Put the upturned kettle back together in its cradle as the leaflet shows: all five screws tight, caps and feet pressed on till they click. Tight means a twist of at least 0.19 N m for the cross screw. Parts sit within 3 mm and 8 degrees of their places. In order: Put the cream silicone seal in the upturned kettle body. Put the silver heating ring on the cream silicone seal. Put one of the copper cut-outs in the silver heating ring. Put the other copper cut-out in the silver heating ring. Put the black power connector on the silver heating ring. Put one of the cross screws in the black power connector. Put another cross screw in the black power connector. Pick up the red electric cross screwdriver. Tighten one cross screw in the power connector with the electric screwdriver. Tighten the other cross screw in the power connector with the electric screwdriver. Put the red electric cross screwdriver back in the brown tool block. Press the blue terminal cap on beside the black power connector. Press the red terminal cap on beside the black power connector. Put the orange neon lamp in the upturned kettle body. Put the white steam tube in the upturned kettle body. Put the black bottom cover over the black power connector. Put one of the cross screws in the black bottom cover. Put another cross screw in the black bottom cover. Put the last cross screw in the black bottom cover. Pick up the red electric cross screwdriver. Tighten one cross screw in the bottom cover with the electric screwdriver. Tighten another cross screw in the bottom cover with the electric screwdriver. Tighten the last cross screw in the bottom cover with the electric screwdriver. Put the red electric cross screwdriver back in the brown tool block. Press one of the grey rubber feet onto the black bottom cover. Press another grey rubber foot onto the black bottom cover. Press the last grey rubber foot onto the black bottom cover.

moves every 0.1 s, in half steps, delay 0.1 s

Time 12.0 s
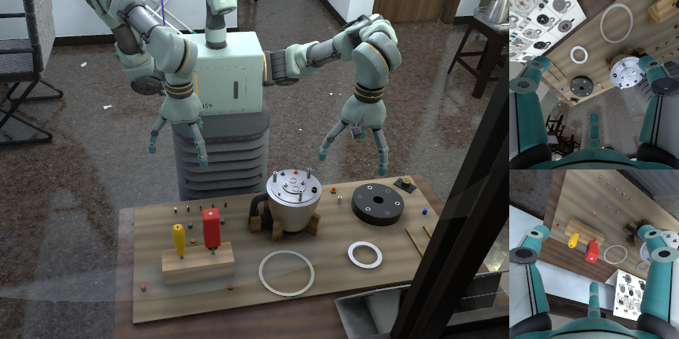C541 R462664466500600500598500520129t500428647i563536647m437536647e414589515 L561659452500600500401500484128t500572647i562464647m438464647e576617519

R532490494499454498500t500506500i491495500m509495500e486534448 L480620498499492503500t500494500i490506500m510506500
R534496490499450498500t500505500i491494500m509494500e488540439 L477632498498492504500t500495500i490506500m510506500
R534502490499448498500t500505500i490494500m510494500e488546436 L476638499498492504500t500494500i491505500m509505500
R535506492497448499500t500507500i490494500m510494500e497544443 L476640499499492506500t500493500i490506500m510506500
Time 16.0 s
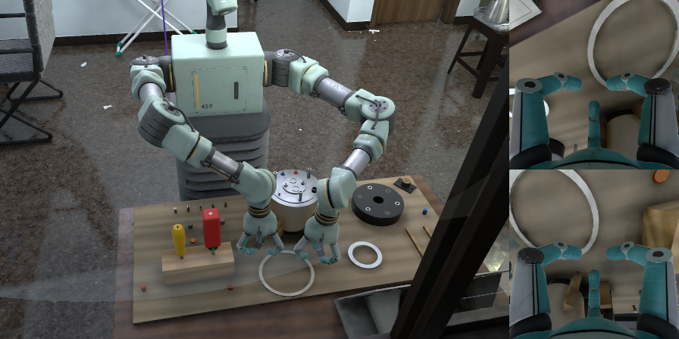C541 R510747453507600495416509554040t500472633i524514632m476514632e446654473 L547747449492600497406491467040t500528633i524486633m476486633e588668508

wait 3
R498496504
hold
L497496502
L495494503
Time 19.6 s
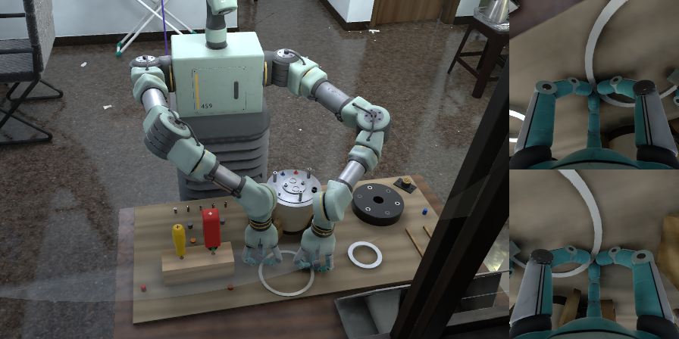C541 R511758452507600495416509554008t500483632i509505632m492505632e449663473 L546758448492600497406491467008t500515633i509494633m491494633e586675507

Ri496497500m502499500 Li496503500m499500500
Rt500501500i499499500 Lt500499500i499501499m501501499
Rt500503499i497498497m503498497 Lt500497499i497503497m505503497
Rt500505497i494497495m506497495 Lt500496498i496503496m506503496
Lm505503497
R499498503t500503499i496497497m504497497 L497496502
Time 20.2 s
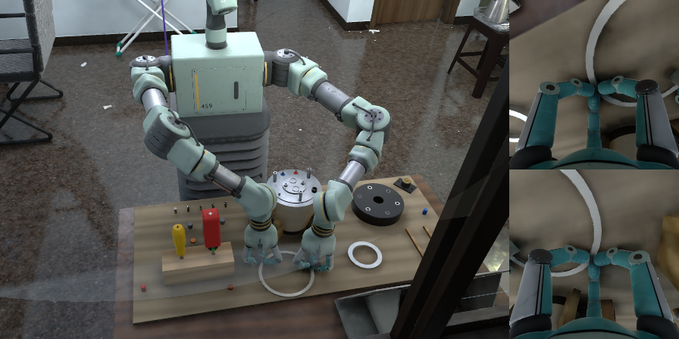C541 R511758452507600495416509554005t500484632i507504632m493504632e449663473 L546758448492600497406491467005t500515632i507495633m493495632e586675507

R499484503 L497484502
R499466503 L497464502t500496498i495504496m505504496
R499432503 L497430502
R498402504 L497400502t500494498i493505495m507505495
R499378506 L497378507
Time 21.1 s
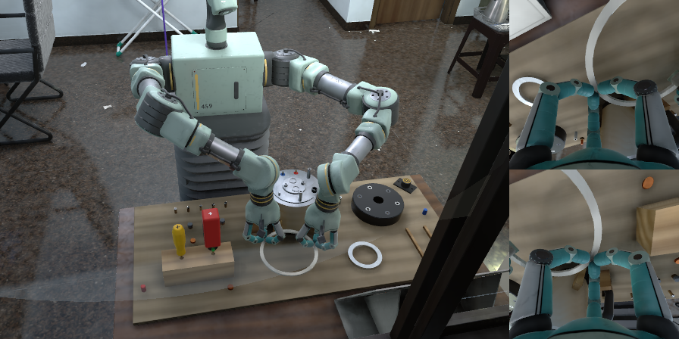C541 R512730453507600495416509554005t500484632i507505633m493504633e445643475 L546730450492600497406491467005t500514633i506495633m493495633e589658510

R503362543500504500500t500506497i492495494m508495494 L503362538500504500500
R508368557 L504368552500504500500
R507376571500506500500e500414540 L506376565500506500500
R512392590500506500500 L508392580500506500500
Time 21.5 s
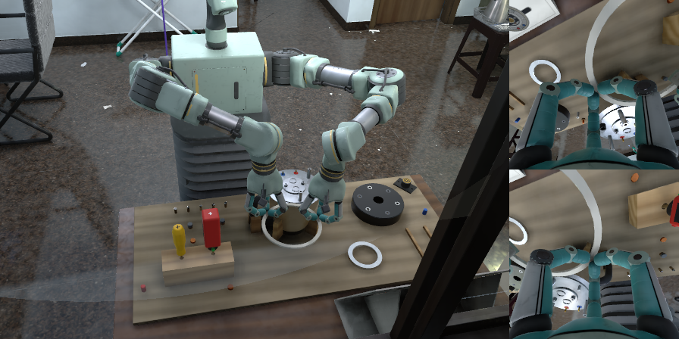C541 R513709461507600495417509555005t500485633i507505633m493504633e443629480 L547709456492600497405491469005t500514633i506495633m493495633e592646517

R514410605500508500500 L512410594500508500500
R517434620501510502500 L514434607502510499500
R519458630503510501500 L515458618503510501500
R519486635503510501500 L515486621503510501500
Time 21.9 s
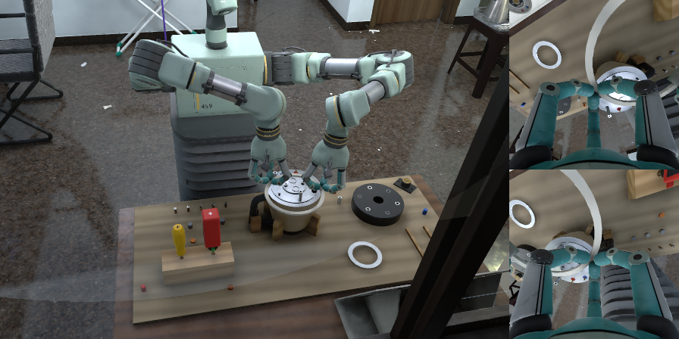C541 R515697480507600494420509560005t500485633i507505633m493504633e444618487 L550697474492600497404491474005t500514633i506495633m493495633e599640528

R518508633502510499500 L515508621503510501500
R517526620500510500500 L514524607500510500500
R512534601 L510534591500508500500
R508536573500506500500 L507534567500506500500
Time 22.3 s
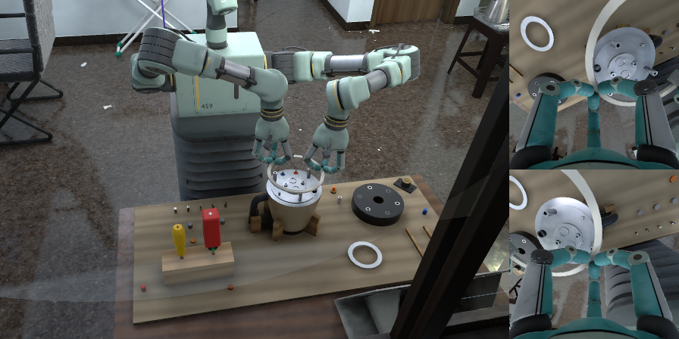C541 R518701498506600494423509564005t500485633i507505633m493504633e449615492 L552701490491600497403491479005t500514633i506495633m493495633e607643539

R503530550 L503532546
R501520528 L500520526
hold
hold
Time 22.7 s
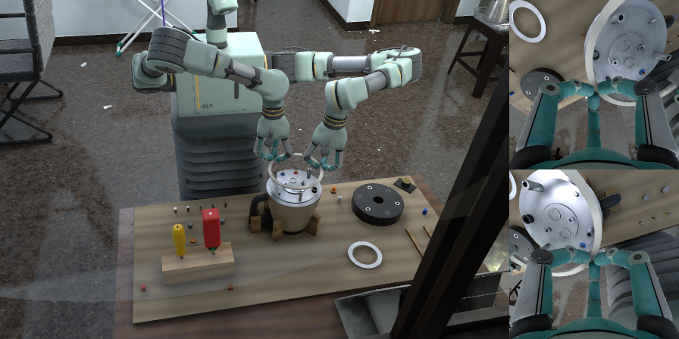C541 R518704503506600494424509565005t500485633i507505633m493504633e452615492 L552704494491600498402491480005t500514633i506495633m493495633e609646543

R498500504
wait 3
R499506503 L499506503
R500516504 L499516503
R500534504 L500536504
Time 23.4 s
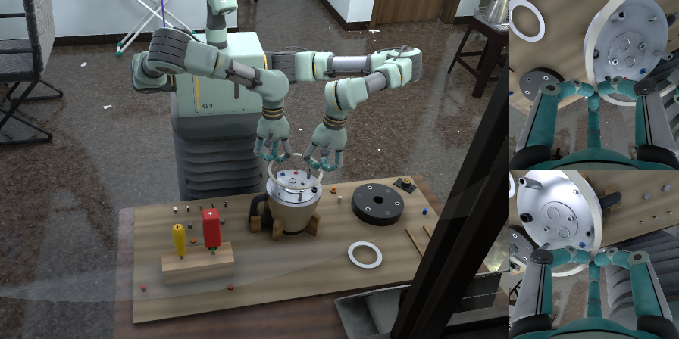C541 R518705503506600494424509565005t500485633i507505633m493504633e453616492 L552705495491600498402491480005t500514633i506495633m493495633e609647543

R500550504 L499550503e501518494
R499558503 L499558503e504524495
R498560501 L498558501
R498548501 L497548502
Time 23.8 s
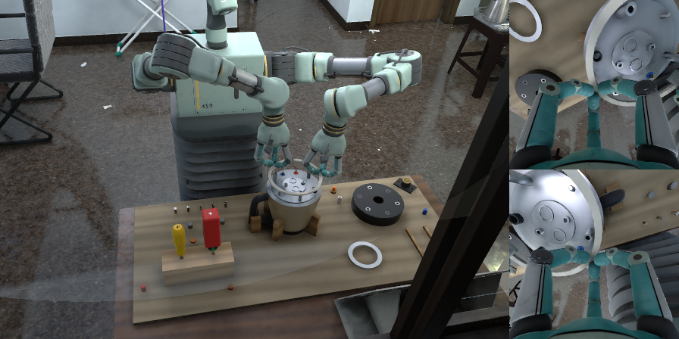C541 R519714503506600494424508565005t500485633i507505633m493504633e456620490 L553714495491600498402491480005t500514633i506495633m493495633e610650542

R497536502 L497536502
R497524502 L497524502
R497516502 L497514502
L497508502
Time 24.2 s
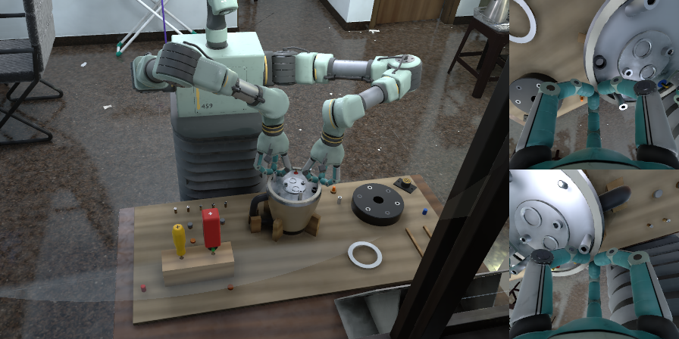C541 R519719503506600494424508565005t500485633i507505633m493504633e458623489 L553719495491600498402491480005t500514633i506495633m493495633e610653542

hold
hold
hold
hold
hold
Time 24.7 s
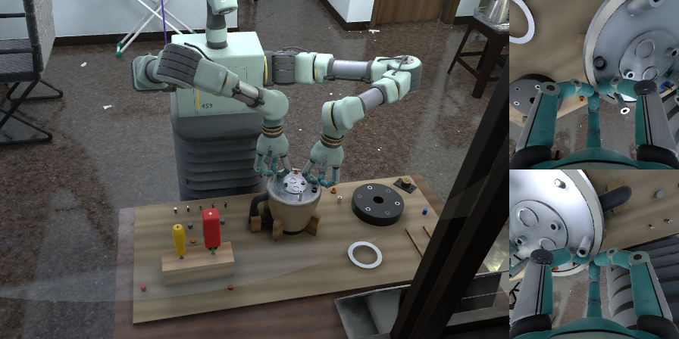C541 R519720503507600494424509564005t500485633i507505633m493504633e458623489 L553719495491600498402491480005t500514633i506495633m493495633e610653542

hold
Rt500503498i496497497m504497497 L498498501t500497497i496504495m505504495
R498498501t500499500i499500500m501500500 L498496501t500504499i505499498m496499498
R498496501t500498500i501501500m499501500 L498494501t500512500i516492500m485492500
R498490501t500497500i503502500m497502500 L498488501t500515502i519490501m481490501
R496478505t500496501i504502500m496502500 L499476503m485492501
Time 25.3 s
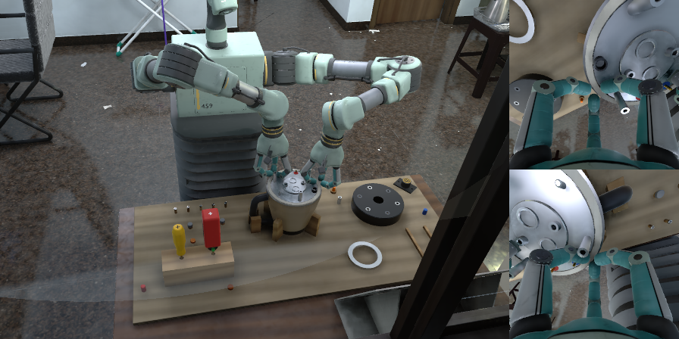C541 R519719503506600494424509564008t500483632i508506633m492505633e458623489 L553719495491600498402491480028t500524633i518489633m482489633e610653542

R494464506t500493500i510505500m490505500 L502464503t500508501
R491452508t500485502i516508500m484509500 L505452504t500503500
R489444509t500488501i514508500m485508500 L508444505t500500499
R488446510t500495500 L510446505
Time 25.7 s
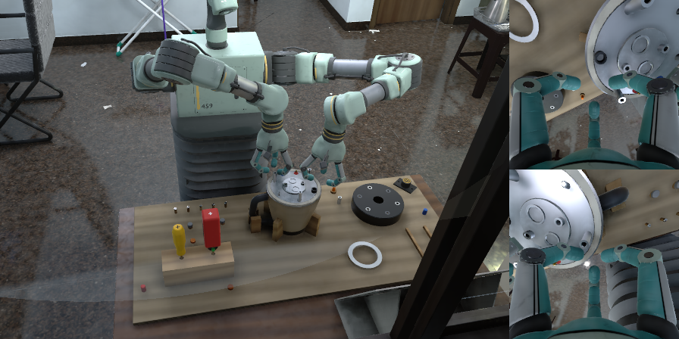C541 R518713504507600494424509565038t500470634i522513633m478513633e455620491 L554713495491600498402491480044t500531633i526485633m474485633e611650543

R486456511 L512454504
R489470509t500501499 L509470504
Ri501500499
hold
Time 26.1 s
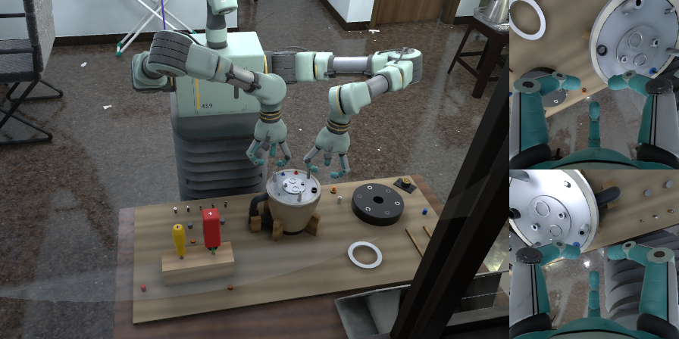C541 R517708505506600494424509565044t500470633i526515633m474515633e453617492 L555708495491600498402491480044t500530633i526485633m474485633e611648546

hold
hold
L497496502
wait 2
R480492498 L508496490t500504503i507496506m494496506
R460486492e465488496 L519498474501500497500t500510511i510494512m490494512
R427476482501500502500e433480491 L537510450t500522513i517491511m483490511
